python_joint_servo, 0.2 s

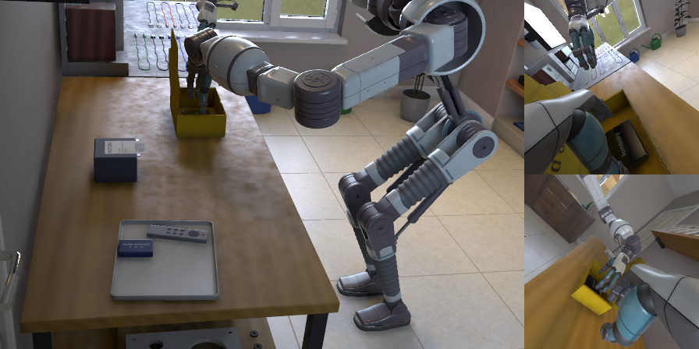R joints 118 77 -91 106 131 -46 -77, 693 -319 925, 31 22 -92, 12 95 27, 46, tips 21 25 153, 30 91 155, 6 91 155. L joints 107 29 -81 94 93 -58 -28, 722 -86 833, 0 0 -100, -5 100 0, 103, tips 21 3 153, 30 -120 155, 6 -121 155. Torso joints 354. Base. Camera 1027 1817 1633, -24 -85 -48, -97 22 9
right.servo_j([2.062, 1.341, -1.593, 1.855, 2.294, -0.796, -1.342])
right.gripper.move(0.046)
right.move_thumb(0.021, 0.025, 0.153)
right.move_index(0.030, 0.091, 0.155)
right.move_middle(0.006, 0.091, 0.155)
left.servo_j([1.872, 0.503, -1.418, 1.633, 1.626, -1.017, -0.486])
left.gripper.move(0.103)
left.move_thumb(0.021, 0.003, 0.153)
left.move_index(0.030, -0.120, 0.155)
left.move_middle(0.006, -0.121, 0.155)
torso.move(0.354)
base.move(0.000, 0.000, 0.000)

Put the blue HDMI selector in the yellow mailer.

right.servo_j([2.063, 1.341, -1.594, 1.857, 2.291, -0.795, -1.338])
right.move_middle(0.006, 0.092, 0.155)
left.servo_j([1.913, 0.548, -1.389, 1.683, 1.667, -1.064, -0.468])
left.gripper.move(0.093)
left.move_thumb(0.021, -0.005, 0.153)
left.move_index(0.030, -0.113, 0.155)
left.move_middle(0.005, -0.116, 0.155)
